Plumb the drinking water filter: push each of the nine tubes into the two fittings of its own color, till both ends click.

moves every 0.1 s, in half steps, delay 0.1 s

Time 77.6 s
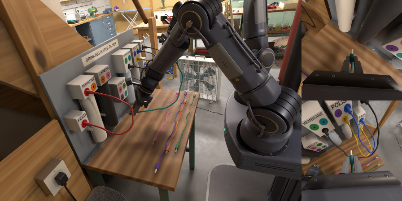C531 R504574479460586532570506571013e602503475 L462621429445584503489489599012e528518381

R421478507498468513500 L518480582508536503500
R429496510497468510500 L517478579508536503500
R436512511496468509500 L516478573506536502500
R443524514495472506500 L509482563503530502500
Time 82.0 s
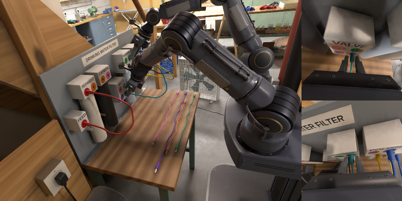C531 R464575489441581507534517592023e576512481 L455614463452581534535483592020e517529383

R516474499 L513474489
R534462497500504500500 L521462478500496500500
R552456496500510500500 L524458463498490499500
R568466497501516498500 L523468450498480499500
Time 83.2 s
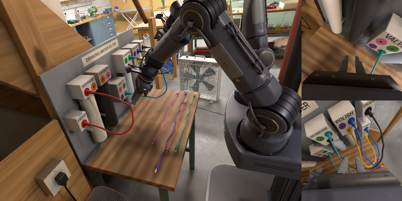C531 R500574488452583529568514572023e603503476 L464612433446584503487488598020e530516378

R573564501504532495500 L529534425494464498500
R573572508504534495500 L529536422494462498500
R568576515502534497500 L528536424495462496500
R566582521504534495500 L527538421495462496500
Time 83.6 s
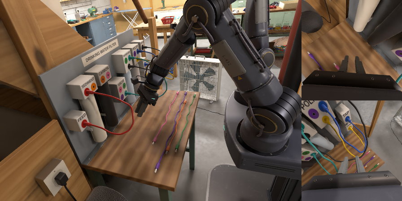C531 R516588489463583541584510554023e606503476 L470619417449585485460492591020e532515380

R563586526504534495500 L528536424494462498500
R559588530504534495500 L526534425496462499500
R555588532502534497500 L526534425496462499500
R548590532502534497500 L528536424494462498500
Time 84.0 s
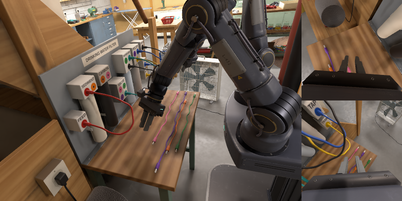C531 R529607494478583551595506531023e597503473 L475628401457585469436496577020e531516382

R542590535504534495500 L528536424494462498500
R530590537502534494500 L526536425496464499500e478516504
R516586536501534496500 L529534429494464501500e476518502
R505582533502530497500 L528536434494466501500
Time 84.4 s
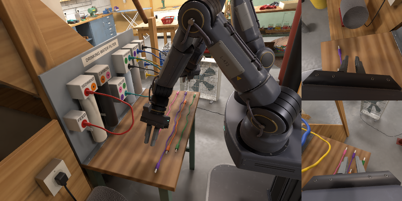C531 R537626502494582556600502507023e577508468 L481635385468584455417499556020e528519383

R499568526502524497500 L523532448496472499500
R496554519501518498500 L518528461498480499500
R496536509 L511522478500490500500
R499520504500504500500 L507514490500494500500
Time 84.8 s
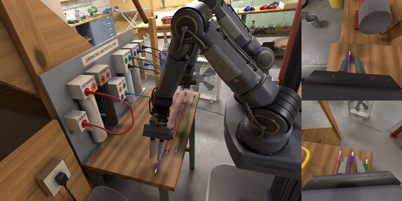C531 R537642508507582557599500487023e558520467 L485643373479582447407500538020e524523384

R500508500 L504506495
hold
hold
hold
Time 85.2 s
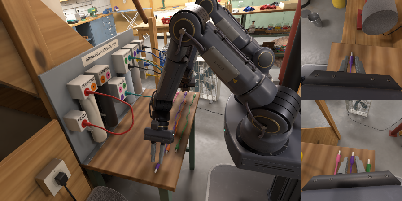C531 R537645509508582557599500486023e555522467 L486645372480582446406500535020e522525385

hold
R502508501 L504508505499500502500
R502518501499498502500 L506518509
R502524501 L505524506
R503522500500500500500 L502522501
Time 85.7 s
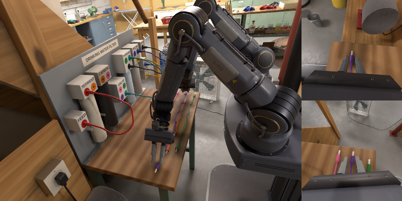C531 R537647509508582557599500486023e553524466 L486647373480582446406500535020e522526387

R501518498 L500518500
R500512500 L500514500
R502506501
hold
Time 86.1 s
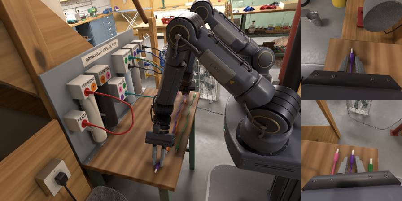C531 R537651509508582557599500486023e549527465 L486651373480582446406500535020e520530390

R501500498
hold
R501500498500500500478 L503500500500500500480
hold
hold
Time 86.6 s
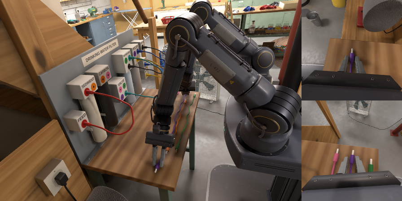C531 R537651509508582557599500486023e549527465 L486651373480582446406500535018e520530390

hold
hold
L501500498
R502496501 L501498498
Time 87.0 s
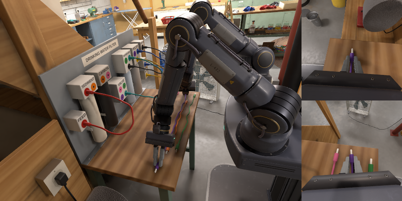C531 R537651509508582557599500486012e549527465 L486651373480582446406500535012e520530390

R503482500 L501484498
R507462500500498500500 L500466503500502500500
R519438501497492498500e563446526 L496456512503510500500
R532420503495488496500e593432535 L492456521503518500500
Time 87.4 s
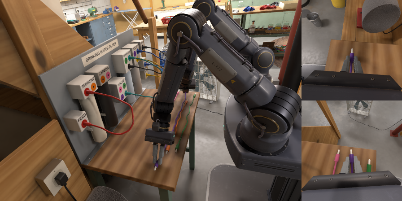C531 R538646509507582557599500488012e552524466 L486647374479582447407500536012e522527389

R538410502494486495500 L488462531501524498500
R533402499495482494500 L488466538501528498500
R520398497497482493500 L487468542504530498500
R506396495499482492500 L487470545506530499500
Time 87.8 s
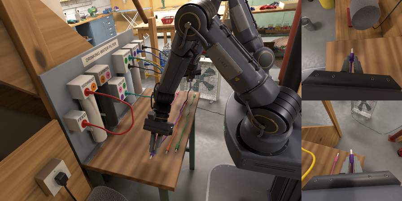C531 R545626509503584554600496500012e577509473 L484639381471583453415500553012e527521385

R491394491499480494500 L486472547504530501500
R481396489501480496500 L488474548504530501500
R469400485500480497500 L485474548504530501500
R458400482501478498500 L482476546504530501500
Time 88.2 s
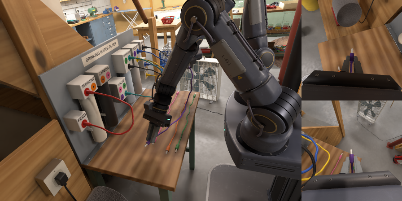C531 R542603507499585553599492515012e601503477 L481633392461585463430499571012e530517382

R451406482502476501500 L481478543504528501500
R444408479500474503500 L478478544504528501500
R439414476499474504500 L478478544503528502500
R434416475498472506500 L477478542503528502500
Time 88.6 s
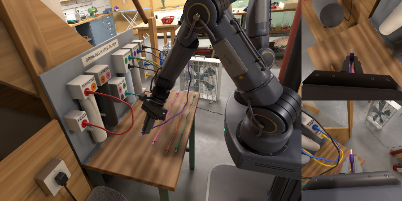C531 R531584503488585552594493532012e610503478 L476628402454585475446496584012e532516380

R427418475497470508500 L474480543505530504500
R424424475499470509500 L474482540505530504500
R423432474497468510500 L474480543505530504500
R420436474496466512500 L472480546505530504500
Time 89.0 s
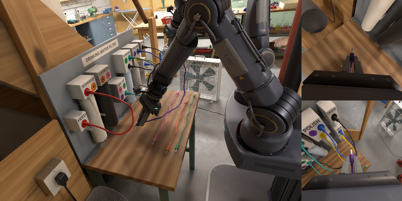C531 R515567498473585546585499553012e608503477 L470624411448585488466493594012e532515378

R420446477496466512500 L475480549505532504500e487504488
R422456478496464512500 L477480552505534504500e485506487
R430474484495464511500 L483480554505534504500e487506491
R437490492495464511500 L487480559505534504500e487508493
